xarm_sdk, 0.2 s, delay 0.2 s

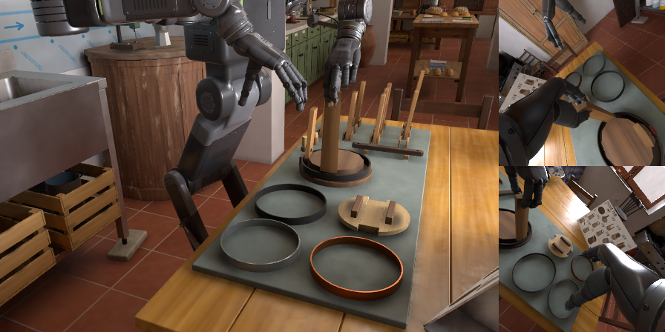R 370 -316 1093, 0 0 -100, 87 49 0, 96, tips 15 -12 123, 21 106 124, 4 106 125, -13 107 122, -28 104 102. L 364 -62 1049, 0 -1 -100, -29 96 -1, 9, tips 15 -35 124, 24 -59 126, 7 -59 125, -10 -43 56, -22 -42 51. Base. Camera 876 -950 1315, -61 68 -41, 75 66 -2
right.set_servo_cartesian([369.8, -316.4, 1092.6, 180.0, -0.3, 119.3])
right.set_gripper_position(850)
right.move_thumb(15.0, -12.0, 123.1)
right.move_index(21.1, 105.6, 124.2)
right.move_middle(4.0, 106.3, 125.3)
right.move_ring(-12.5, 106.7, 121.6)
right.move_little(-28.1, 104.4, 102.2)
left.set_servo_cartesian([364.3, -62.1, 1049.2, -179.3, -0.1, -162.9])
left.set_gripper_position(76)
left.move_thumb(15.0, -35.2, 124.2)
left.move_index(23.7, -58.6, 125.6)
left.move_middle(6.7, -59.0, 125.1)
left.move_ring(-9.9, -42.6, 56.0)
left.move_little(-22.0, -41.7, 50.9)
base.move(0.0, 0.0, 0.0)

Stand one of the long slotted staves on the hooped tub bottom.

right.set_servo_cartesian([369.8, -317.2, 1092.4, 179.9, -0.3, 119.3])
left.set_servo_cartesian([361.8, -54.5, 1034.5, -176.2, -0.4, -162.9])
left.set_gripper_position(0)
left.move_thumb(16.9, -49.5, 119.4)
left.move_index(22.1, -49.8, 122.6)
left.move_middle(6.2, -53.0, 122.3)
left.move_ring(-10.0, -42.8, 55.9)
left.move_little(-21.4, -41.9, 51.3)
base.move(0.1, 0.1, 0.0)
